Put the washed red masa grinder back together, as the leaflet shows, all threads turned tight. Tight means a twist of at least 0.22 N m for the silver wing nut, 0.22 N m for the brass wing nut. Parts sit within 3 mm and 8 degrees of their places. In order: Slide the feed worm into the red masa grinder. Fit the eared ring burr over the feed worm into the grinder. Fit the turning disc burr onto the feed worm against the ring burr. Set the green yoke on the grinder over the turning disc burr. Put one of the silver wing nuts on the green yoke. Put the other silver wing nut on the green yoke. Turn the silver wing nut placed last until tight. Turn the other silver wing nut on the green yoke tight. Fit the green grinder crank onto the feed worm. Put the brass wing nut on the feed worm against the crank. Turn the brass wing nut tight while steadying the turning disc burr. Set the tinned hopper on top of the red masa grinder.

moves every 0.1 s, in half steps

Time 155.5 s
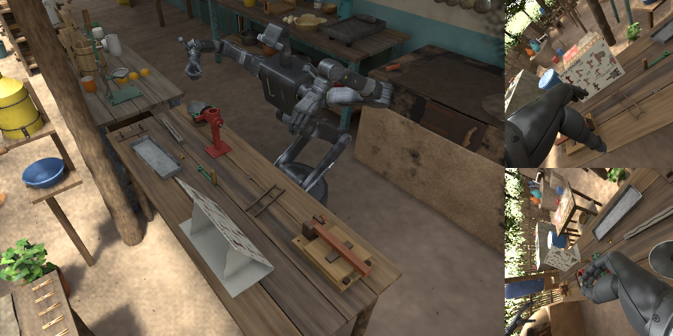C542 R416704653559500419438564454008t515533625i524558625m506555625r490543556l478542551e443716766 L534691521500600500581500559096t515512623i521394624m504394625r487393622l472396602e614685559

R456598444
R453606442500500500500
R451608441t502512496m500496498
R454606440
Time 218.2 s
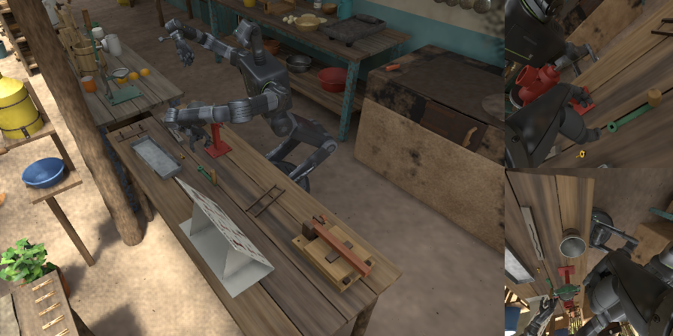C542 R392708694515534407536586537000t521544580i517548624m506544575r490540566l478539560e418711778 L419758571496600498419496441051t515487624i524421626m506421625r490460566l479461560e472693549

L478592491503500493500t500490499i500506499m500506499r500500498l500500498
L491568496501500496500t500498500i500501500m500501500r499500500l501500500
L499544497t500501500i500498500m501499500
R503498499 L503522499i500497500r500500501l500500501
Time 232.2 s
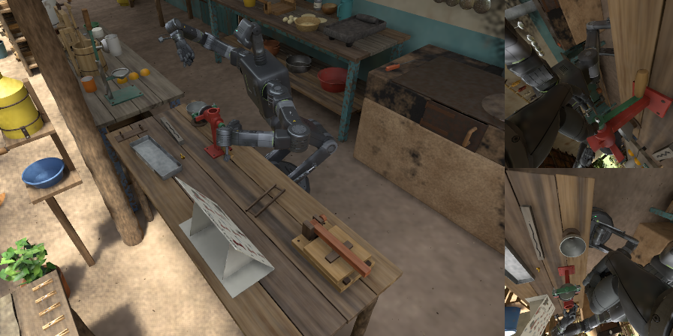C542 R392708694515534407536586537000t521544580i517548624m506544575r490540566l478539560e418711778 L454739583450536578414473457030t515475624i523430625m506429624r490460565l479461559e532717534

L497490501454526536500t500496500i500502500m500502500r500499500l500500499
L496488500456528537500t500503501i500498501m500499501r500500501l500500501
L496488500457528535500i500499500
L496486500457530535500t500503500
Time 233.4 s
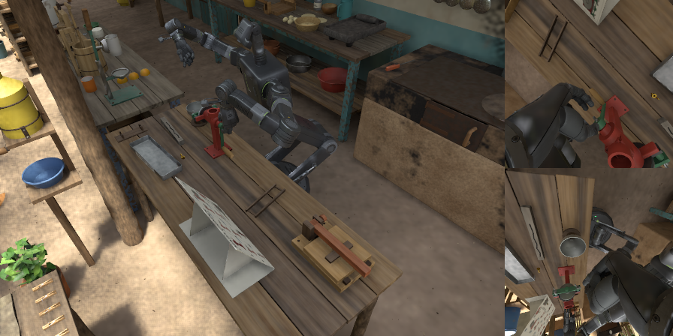C542 R392708694515534407536586537000t521544580i517548624m506544575r490540566l478539560e418711778 L449729581466570563469429563034t515478624i523429626m506428625r490460566l478461560e519709533

L484466496466546528500
L485464494467548526500e487482499
L483462494469548525500e491484501
L481460493470548523500e493486502
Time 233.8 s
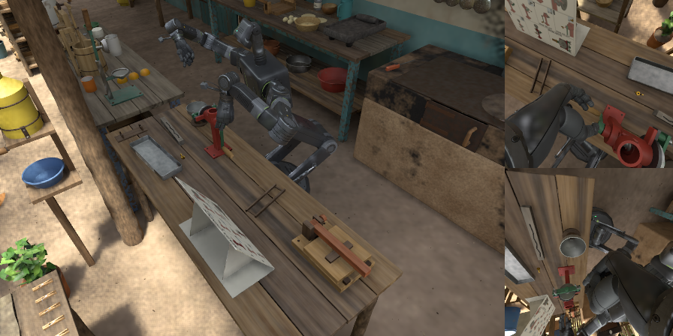C542 R392708694515534407536586537000t521544580i517548624m506544575r490540566l478539560e418711778 L445722579474579555507444583034t515478624i523429626m506428625r490460566l478461560e517706533

L479458494470550523500
L477456493472552522500
L477454493473552520500
L479456492474550518500
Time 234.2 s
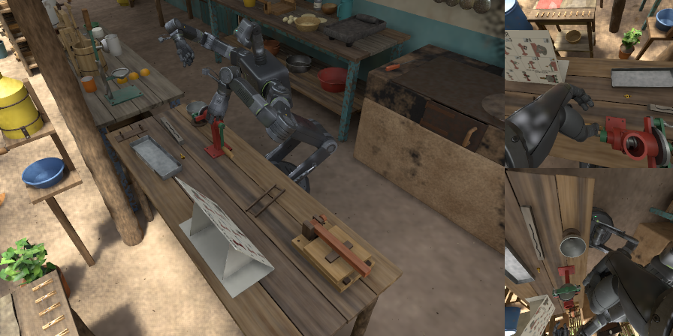C542 R392708694515534407536586537000t521544580i517548624m506544575r490540566l478539560e418711778 L440713577481586547545466582034t515478624i523429626m506428625r490460566l478461560e514704534

L481458493476546517500
L487468495482534513500
L491478496488524508500
L496488499
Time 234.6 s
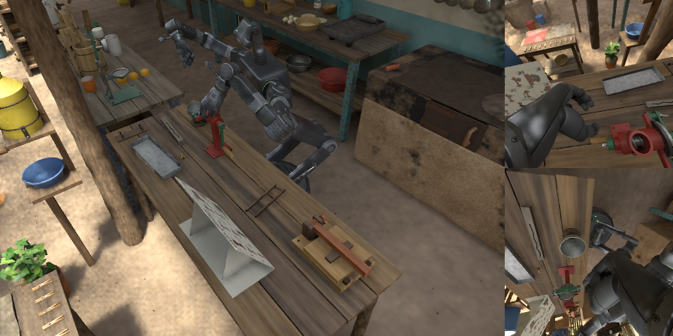C542 R392708694515534407536586537000t521544580i517548624m506544575r490540566l478539560e418711778 L437708576484590541565478573034t515478624i523429626m506428625r490460566l478461560e513703534

L500496500499504502500
hold
hold
B501499500
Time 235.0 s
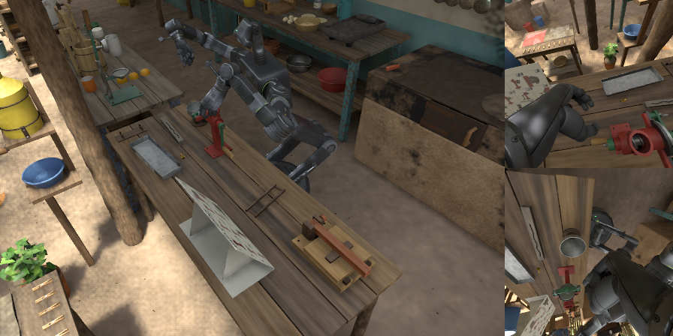C542 R392708694515534407536586537000t521544580i517548624m506544575r490540566l478539560e418711778 L437708576484590540566479572034t515478624i523429626m506428625r490460566l478461560e513703534

B505492499
L502498501 B514480499
B522468498
B526462498
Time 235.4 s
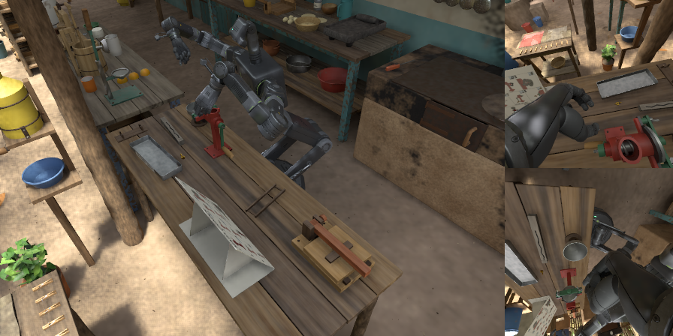C542 R383708701515534407536586537000t521544580i517548624m506544575r490540566l478539560e411711784 L428708583484590541566479572034t515478624i523429626m506428625r490460566l478461560e505703539

B523464497
B517474498
B508489499
hold
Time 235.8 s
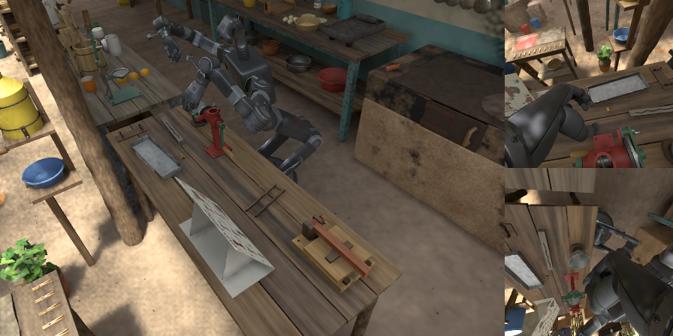C542 R372709709515533407536586536000t521544580i517548624m506544575r490540566l478539560e400711792 L416708591485590540567479572034t515478624i523429626m506428625r490460566l478461560e493703547

hold
hold
hold
hold
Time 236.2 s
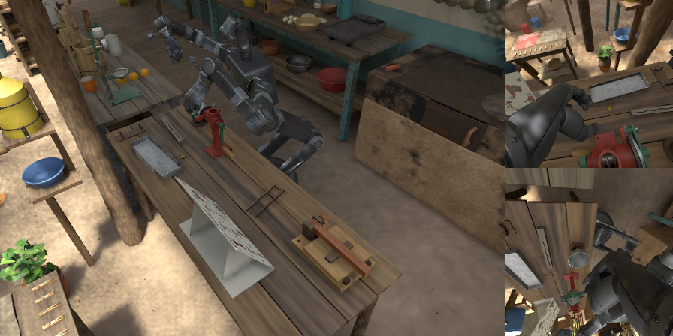C542 R374708708515534407536586537000t521544580i517548624m506544575r490540566l478539560e401711792 L418708589485590541567479572034t515478624i523429626m506428625r490460566l478461560e493703547

hold
hold
hold
hold
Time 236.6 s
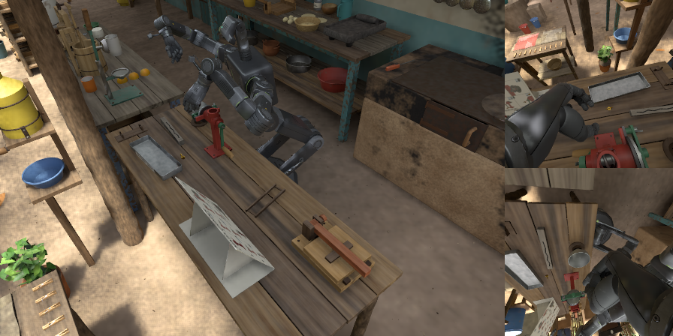C542 R373708708515534407536586537000t521544580i517548624m506544575r490540566l478539560e400711792 L418708590485590541567479572034t515478624i523429626m506428625r490460566l478461560e493703547

hold
L502500501500490496500
L499500502499480491500
L499500502499468485500
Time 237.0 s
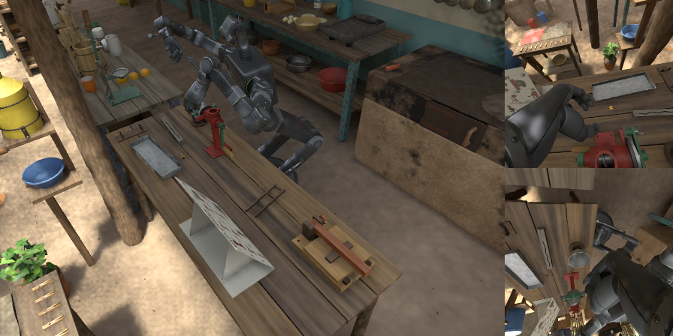C542 R373708708515534407536586537000t521544580i517548624m506544575r490540566l478539560e400711792 L417708590485591539558476578034t515478624i523429626m506428625r490460566l478461560e491702547

L499502502499458480500e467456513
L497506503499450478500e471440519
L497506503500446477500e471432526
L497508503498444476500e471434527
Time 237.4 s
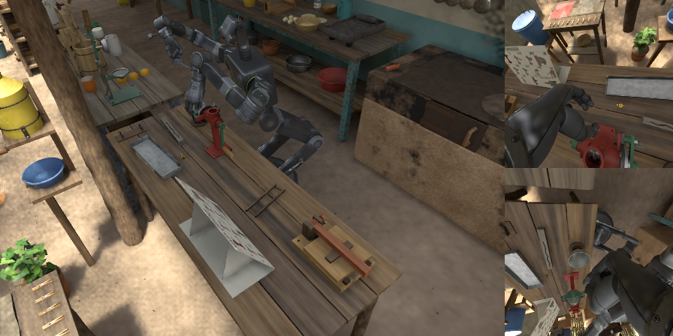C542 R373708708515534407536586537000t521544580i517548624m506544575r490540566l478539560e400711792 L416710590487593534522469593034t515478624i523429626m506428625r490460566l478461560e484691550

L497512503498442476500e475432531
L494516504499444478500e477436534
L492518504499444480500e473440537
L490522503497444480500e472442541
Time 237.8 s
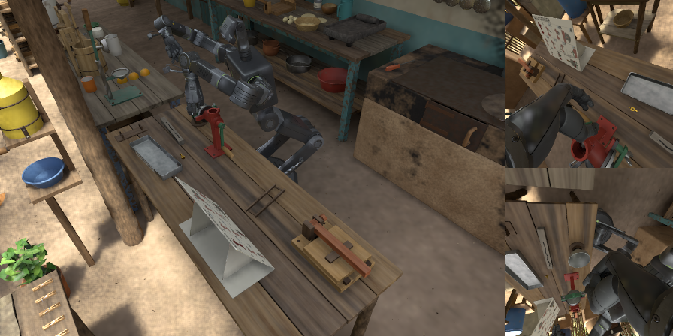C542 R373708708515534407536586537000t521544580i517548624m506544575r490540566l478539560e400711792 L415713590488595528483470594034t515478624i523429626m506428625r490460566l478461560e479678558

L490526503497442480500e472440547
L486530503496442482500e465450547
L485532505497442484500e456474537
L483538504497442486500e449494528
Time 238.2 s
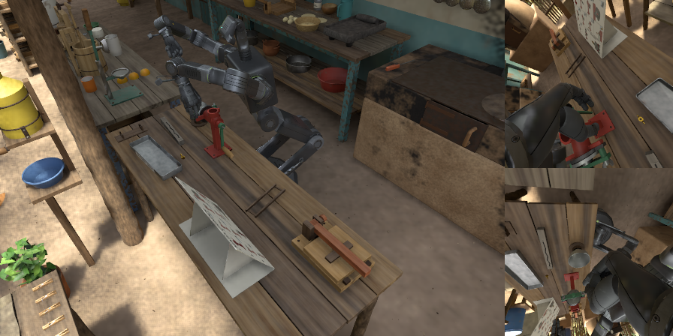C542 R373708708515534407536586537000t521544580i517548624m506544575r490540566l478539560e400711792 L411720591491597521437478575034t515478624i523429626m506428625r490460566l478461560e471668567

L482542504495442485500
L482546504495442485500
L481550506496440488500
L476554506495440490500
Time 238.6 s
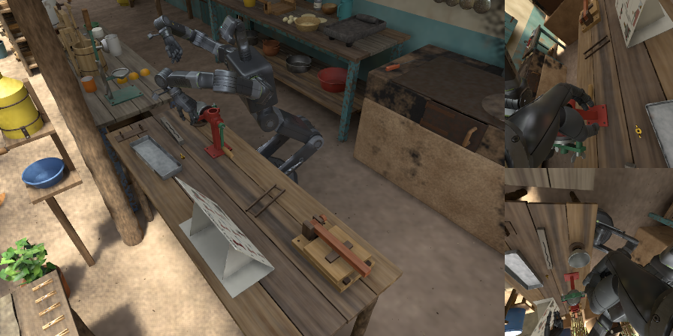C542 R373708708515534407536586537000t521544580i517548624m506544575r490540566l478539560e400711792 L407731592494599514410488541034t515478624i523429626m506428625r490460566l478461560e460670571

L474558505495440490500e449524517
L473564505495442490500e451534512
L472566507495440492500e453544506
L469570508494440493500
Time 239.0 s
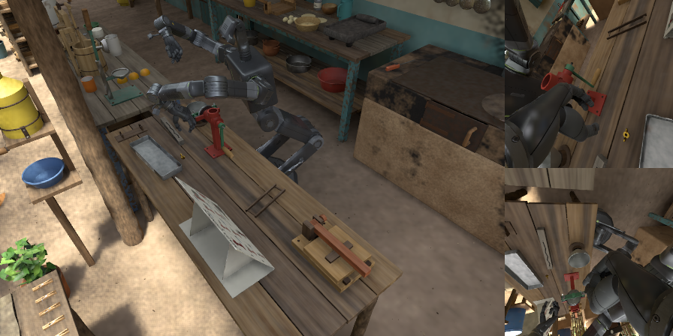C542 R373708708515534407536586537000t521544580i517548624m506544575r490540566l478539560e401711792 L400745593496600508400497499034t515478624i523429626m506428625r490460566l478461560e449677573

L467574507494442493500
L465578508493442495500
L465580508493442495500
L470584506494450498500e474566495
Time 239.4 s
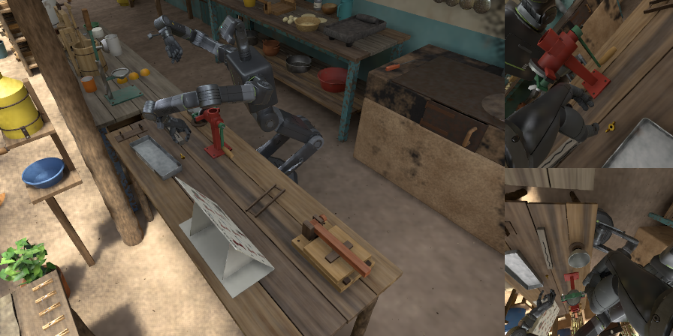C542 R373708708515534407536586537000t521544580i517548624m506544575r490540566l478539560e400711792 L393760595499600502408500462034t515478624i523429626m506428625r490460566l478461560e440688575

L479582505496462499500
L489568502498478499500e484552496
L497546501e491542495
L502524501e498528493
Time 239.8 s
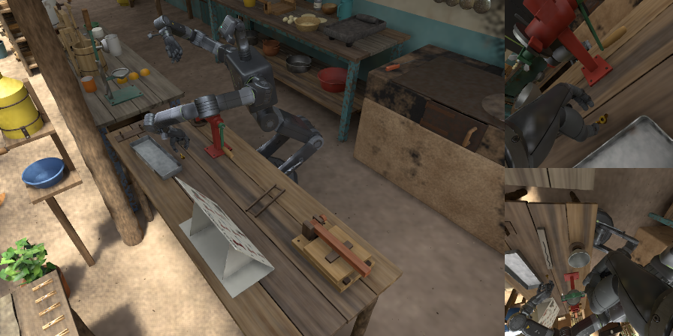C542 R373708708515534407536586537000t521544580i517548624m506544575r490540566l478539560e401711792 L390775596500600500416500446034t515478624i523429626m506428625r490460566l478461560e437700574

L503510499
hold
hold
hold
L503508499500490500500
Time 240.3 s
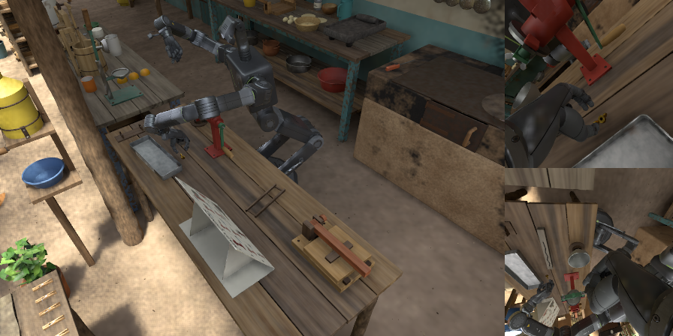C542 R373708708515534407536586537000t521544580i517548624m506544575r490540566l478539560e401711792 L390776596500600500416500446034t515478624i523429626m506428625r490460566l478461560e437701573

L501522496500482500500
L502532494500480500500
L501538496500482500500
L501538498
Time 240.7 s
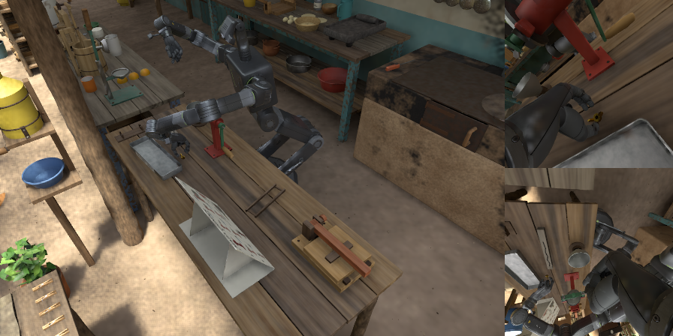C542 R373708708515534407536586537000t521544580i517548624m506544575r490540566l478539560e401711792 L390781595500600500423500436034t515478624i523429626m506428625r490460566l478461560e438705571

L503534499
L502518501
hold
L503498499
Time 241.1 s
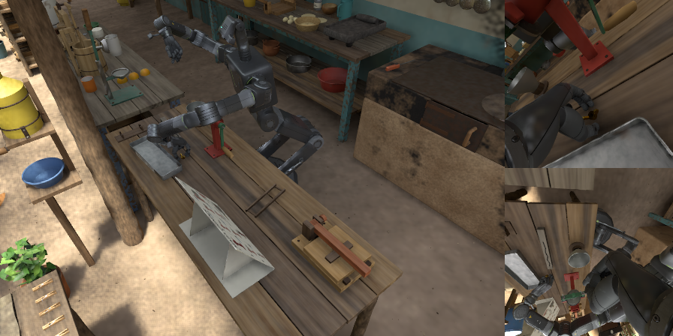C542 R373708708515534407536586537000t521544580i517548624m506544575r490540566l478539560e401711792 L390787595500600500425500434034t515478624i523429626m506429625r490460566l478461560e437708572

Lt500497500i500503500m500503500
Lt500495500i500505500m500505500
Lt500495500i500506500m500505500
Lt500496500i500506500m500505500
Lt500496500i500506500m500505500
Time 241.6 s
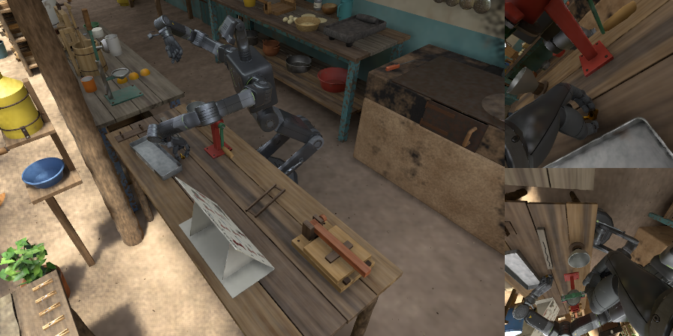C542 R373708708515534407536586537000t521544580i517548624m506544575r490540566l478539560e401711792 L390787595500600500425500434023t515473624i524435626m506434625r490460566l478461560e437708572

Lt500496500i500506500m500505500
Lt500496500i500506500m500505500
Lt500496500i500506500m500505500
Lt499500500i500507500m500505500
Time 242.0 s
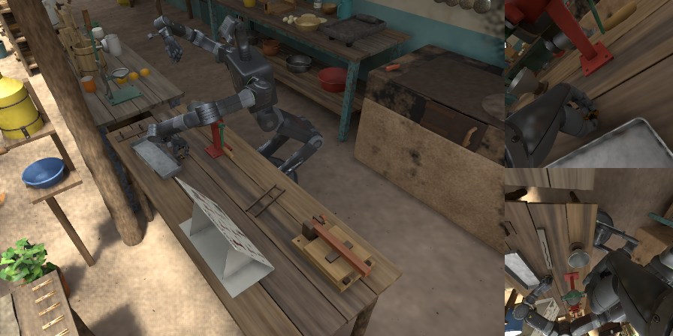C542 R373708708515534407536586537000t521544580i517548624m506544575r490540566l478539560e401711792 L390787595500600500425500434014t515469625i524441626m506440626r490460566l478461560e437708572

Lt500498499i500503499m500501499
Lt501492498i499503498m500502498r500500499l501500499
Lt502487497i499503498m500503498r500500497l501500497
Lt502487496i499505498m500505498
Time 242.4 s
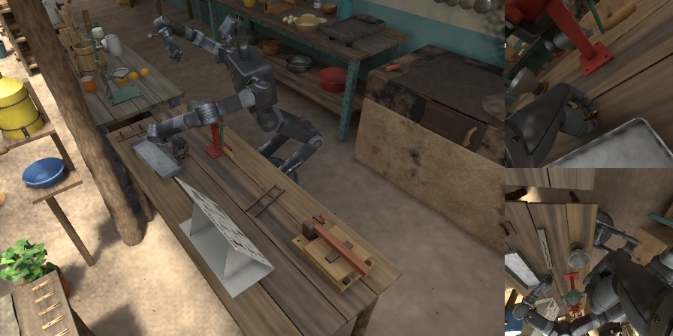C542 R373708708515534407536586537000t521544580i517548624m506544575r490540566l478539560e401711792 L390787595500600500425500434012t515468624i524443626m506441625r490460565l479461559e437708572

Li499506498r500500497l501500497
Lm500506498r500500497l501500497
Lt501489497r500500497
Lr500500497l500500498
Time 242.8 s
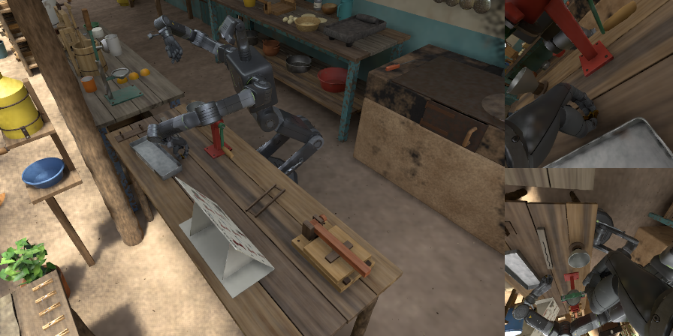C542 R373708708515534407536586537000t521544580i517548624m506544575r490540566l478539560e401711792 L390787595500600500425500434010t515467624i524443626m506441625r490460561l479461555e437708572

L503496499
L503476499r500499497l500500498
L504452500501500503500
L510434497509504505500
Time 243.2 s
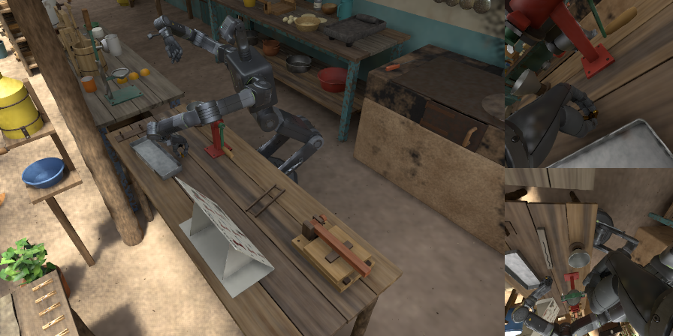C542 R373708708515534407536586537000t521544580i517548624m506544575r490540566l478539560e401711792 L390782595500600500425500434011t515468624i524443626m506441626r490460558l479461553e438705571

L515428493518510509500r499499499l500499499
L526424488530518516500
L535422485540524524500
L542416484545528528500r500499499l500499499
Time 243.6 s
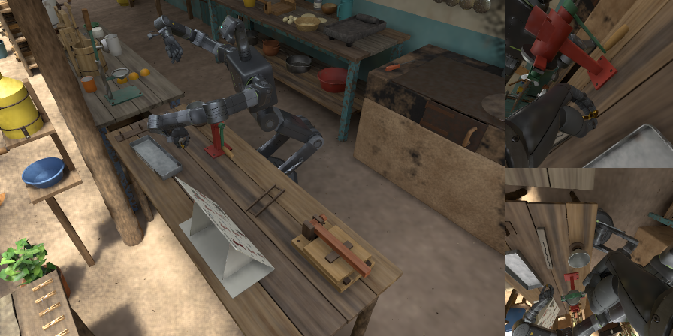C542 R373708708515534407536586537000t521544580i517548624m506544575r490540566l478539560e401711792 L394767594489597521417503444011t515468624i524443626m506441626r490459557l478460552e449700563

L545414483546530530500
L542416484548530533500
L540416485547528535500
L542416486546524536500
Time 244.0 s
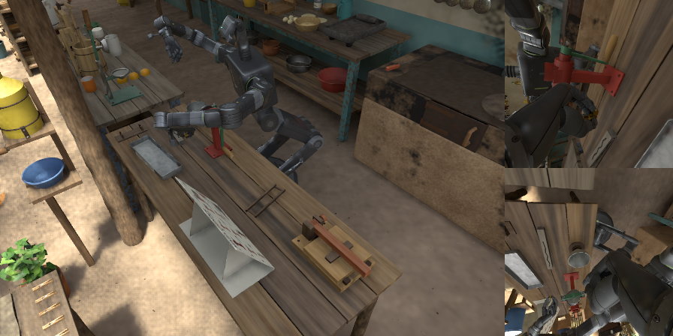C542 R373708708515534407536586537000t521544580i517548624m506544575r490540566l478539560e401711792 L402748592475580555407497463011t515468624i524443626m506441626r490458556l478459551e465701554

L542418486545522540500
L542418486544520542500
L541418488543520544500e562506483
L543420488543516546500
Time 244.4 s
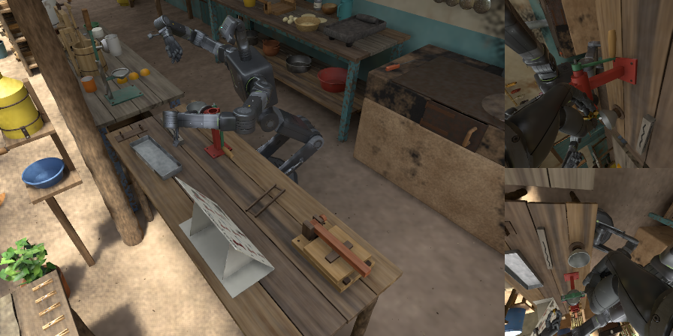C542 R373708708515534407536586537000t521544580i517548624m506544575r490540566l478539560e401711792 L411730590465549580406477473011t515468624i524443626m506441626r490458556l478459551e479703549

L540422489541512545500
L538426491539510544500
L533434493534508540500
L524450494527506529500
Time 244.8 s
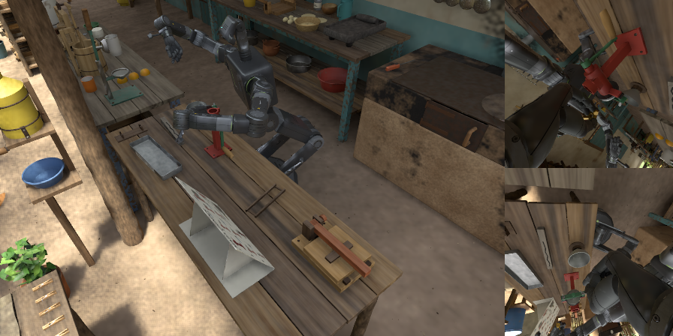C542 R373708708515534407536586537000t521544580i517548624m506544575r490540566l478539560e400711792 L418713588462513591416455471011t515468624i524443626m506441626r490458556l478459551e490706546

L516464497518504520500
L509480499511502511500
hold
hold
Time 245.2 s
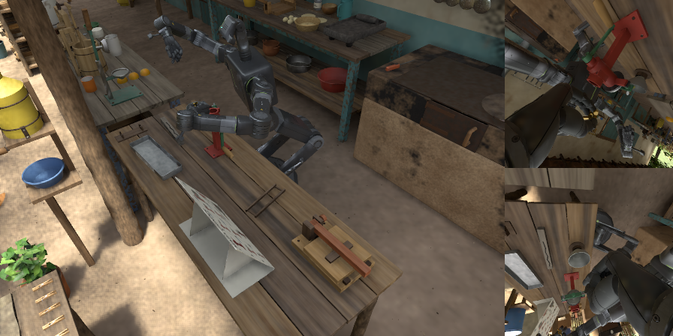C542 R373708708515534407536586537000t521544580i517548624m506544575r490540566l478539560e400711792 L420708588463500593420450468011t515468624i524443626m506441626r490458556l478459551e493707546

hold
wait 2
L501498503t502489497m499507497r500499499l500499500
hold
hold
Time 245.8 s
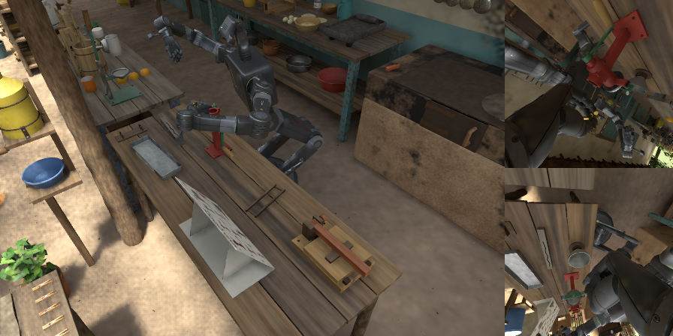C542 R373708708515534407536586537000t521544580i517548624m506544575r490540566l478539560e400711792 L420708588463501593419450468010t516468624i524443626m506442625r490457556l478458551e492707546

hold
B497502504
B488509514
L506498500 B476518529
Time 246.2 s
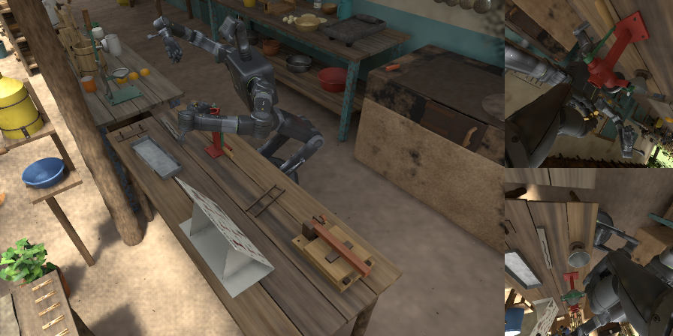C542 R374709706516533407536586537000t521544580i517548624m506544575r490540566l478539560e401711790 L423708587461501592420451467010t516468624i524443626m506442625r490457556l478458551e497707546

L515498495499500502500 B464526542
B457531550
B455532552
B458530550
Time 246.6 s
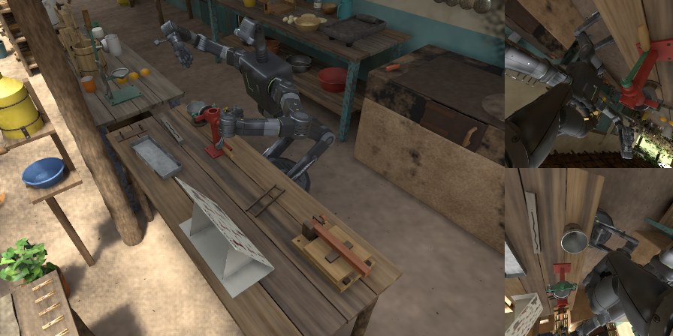C542 R396707683529534411529586542000t521544580i517548624m506544575r490540566l478539560e408711771 L461708573448501586426450456010t516468624i524443626m506442625r490457556l478458551e539707543

B465525542
B476517529
B488508514
hold
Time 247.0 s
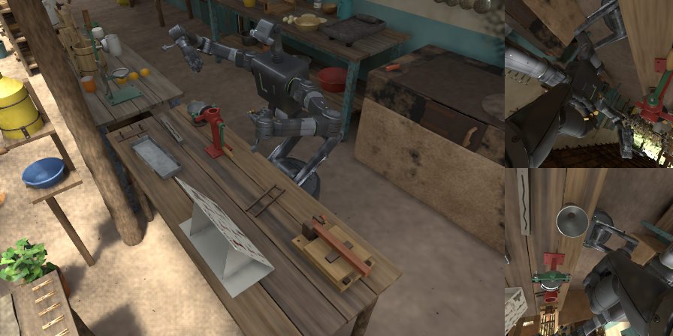C542 R410708672537534414525586545000t521544580i517548624m506544575r490540566l478539560e414711760 L486708568440501580431450449010t516468624i524443626m506442625r490457556l478458551e565707545

hold
hold
Lt500489497m500505497
hold
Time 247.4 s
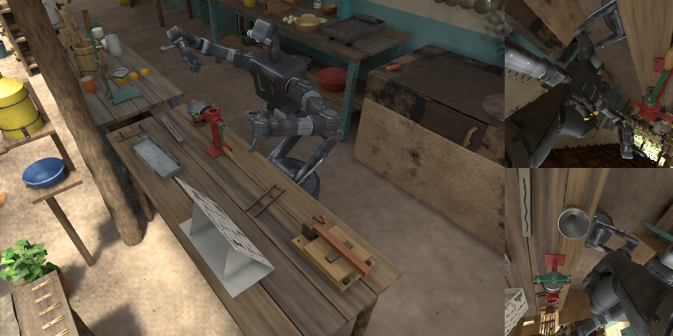C542 R408708672538534414526586545000t521544580i517548624m506544575r490540566l478539560e413711760 L483708568441501581430450449010t516468624i524443626m506442625r490457556l478458551e564707545

L506496502
hold
hold
hold
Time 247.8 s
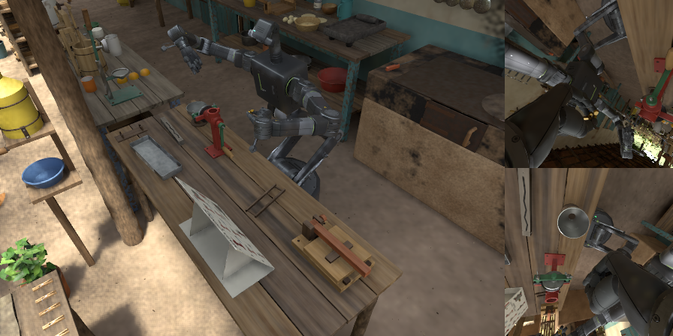C542 R409708672537534414526586545000t521544580i517548624m506544575r490540566l478539560e414711760 L484708568441501580430450449010t516468624i524443625m506442625r490457556l478458551e564707545

hold
L487516508
L470538515
L448564525
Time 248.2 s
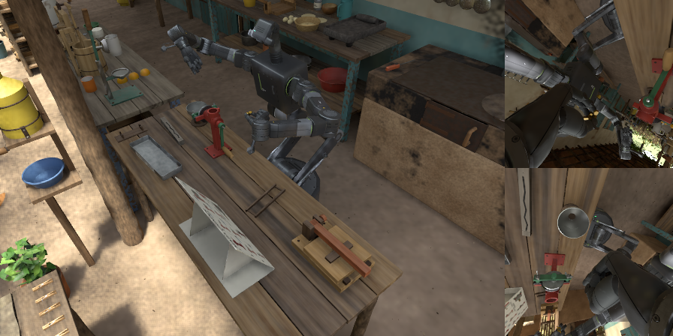C542 R409708672538534414526586545000t521544580i517548624m506544575r490540566l478539560e414711760 L482711569441501580430450449010t516468624i524443625m506442625r490457556l478458551e562708545

L433582529
L423596534
L422596535e433520495
L429584538
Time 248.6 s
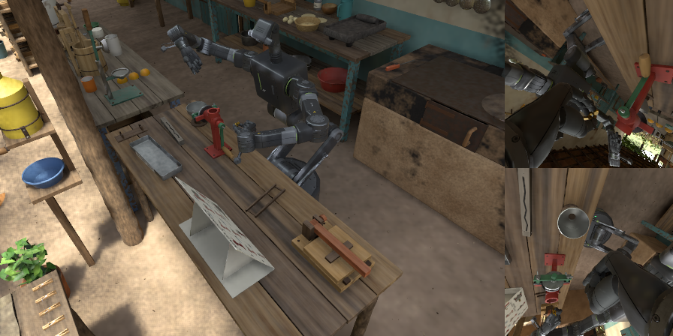C542 R409708672537534414526586545000t521544580i517548624m506544575r490540566l478539560e414711760 L465731576441501581430450449010t516468624i524443625m506442625r490457556l478458551e550713543

L440564541
L455534539
L470512535
L485500521
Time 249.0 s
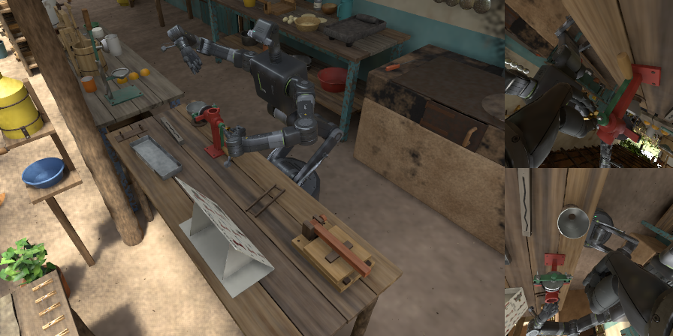C542 R409708672538534414526586545000t521544580i517548624m506544575r490540566l478539560e414711760 L454741584441501581430450449010t516468624i524443625m506442625r490457556l478458551e541716543

L496498509
L500498503
hold
Lt500489497i498507498m500505498
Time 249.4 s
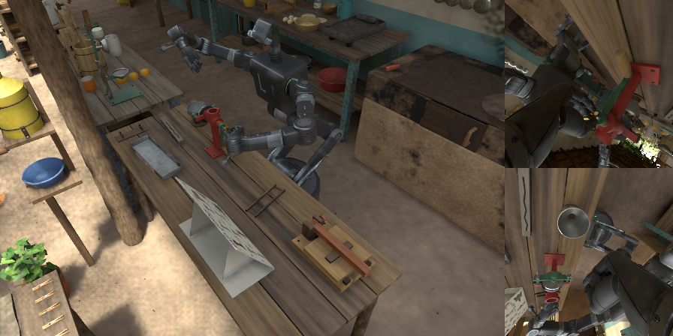C542 R409708672538534414526586545000t521544580i517548624m506544575r490540566l478539560e414711760 L453741585441501580430450449010t516468624i524443625m506442625r490457556l478458551e540716543

hold
hold
hold
L503496500
